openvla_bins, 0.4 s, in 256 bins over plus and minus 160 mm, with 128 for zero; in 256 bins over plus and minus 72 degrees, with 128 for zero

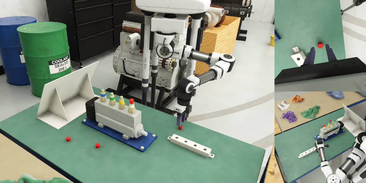R 238 165 1274, -2 87 49, 63 -37 68, 35. Base. Camera 809, 1 -87 -48

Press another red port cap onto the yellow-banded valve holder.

128 130 128 128 128 128 82 128 128 128
